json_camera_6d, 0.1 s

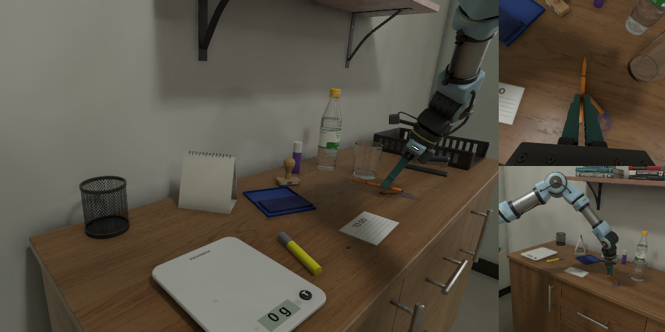R 361 47 843, -39 78 50, 56 -23 80, 7. Camera 324, 5 -95 -30
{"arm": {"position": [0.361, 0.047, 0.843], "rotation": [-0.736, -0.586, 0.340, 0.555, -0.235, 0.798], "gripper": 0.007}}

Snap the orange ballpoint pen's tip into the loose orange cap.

{"arm": {"position": [0.404, 0.046, 0.852], "rotation": [-0.805, -0.551, 0.220, 0.418, -0.264, 0.869], "gripper": 0.000}}
